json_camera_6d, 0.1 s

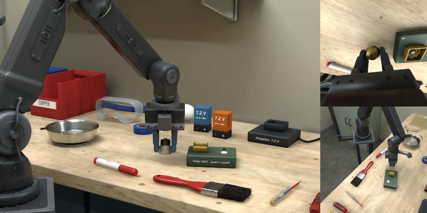R 13 97 1331, 0 95 33, 100 1 -5, 32. Camera 440, 0 -97 -23
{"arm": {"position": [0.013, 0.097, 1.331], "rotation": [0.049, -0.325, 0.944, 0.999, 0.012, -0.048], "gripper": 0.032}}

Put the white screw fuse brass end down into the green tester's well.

{"arm": {"position": [0.013, 0.093, 1.331], "rotation": [0.049, -0.158, 0.986, 0.999, 0.012, -0.048], "gripper": 0.024}}
